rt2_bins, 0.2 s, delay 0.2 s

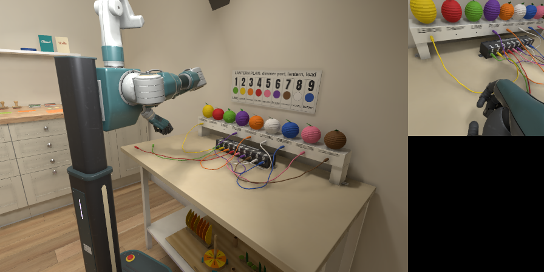R 422 85 94, 39 25 -89, 41 -91 -7, 14, tips 17 27 106, 17 68 107, 7 44 74, -10 40 66, -21 39 59. Base. Camera -511 -707 442, 84 47 -29, 49 -87 2

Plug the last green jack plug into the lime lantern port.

0 117 147 111 123 125 148 217 128 128 128 128 128 128 128 128 128 128 128 128 128 128 128 128 128 128
